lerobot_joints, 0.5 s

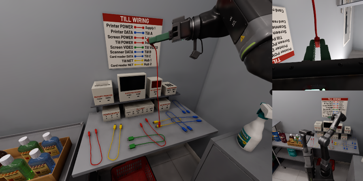R joints -50 4 45 76 93 -49, 138 400 1460, -66 71 -23, -73 -68 0, 11. Torso joints 350. Base. Head 60 24. Camera -124 81 1426, 46 79 -41, 86 -51 0
{"j1.pos": -49.5, "j2.pos": 4.3, "j3.pos": 45.1, "j4.pos": 75.8, "j5.pos": 93.5, "j6.pos": -49.3, "grip.pos": 10, "t1.pos": 350.0, "forward.pos": 0.0, "left.pos": 0.0, "turn_left.pos": 0.0, "pan.pos": 59.6, "tilt.pos": 24.0}

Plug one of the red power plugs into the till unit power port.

{"j1.pos": -32.9, "j2.pos": 11.9, "j3.pos": 42.3, "j4.pos": 85.0, "j5.pos": 105.7, "j6.pos": -56.2, "grip.pos": 0, "t1.pos": 350.0, "forward.pos": 0.0, "left.pos": 0.0, "turn_left.pos": 0.0, "pan.pos": 59.5, "tilt.pos": 24.1}
